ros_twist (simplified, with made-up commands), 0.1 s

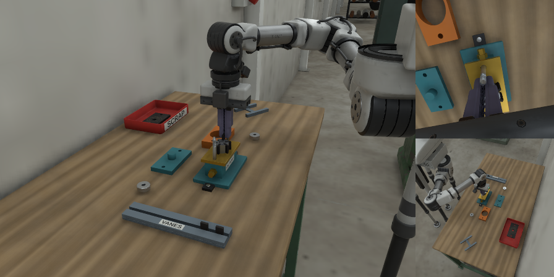R 572 -39 974, 0 1 -100, -100 -1 0, 4. Base. Camera 321 667 1316, 35 -83 -43, -92 -38 -2

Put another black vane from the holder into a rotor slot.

twist: {linear: {x: 0.001, y: 0.003, z: -0.033}, angular: {x: 0.00, y: 0.00, z: 0.00}}
gripper: {position: 0.000}
cmd_vel: {linear: {x: 0.000, y: 0.000}, angular: {z: 0.00}}
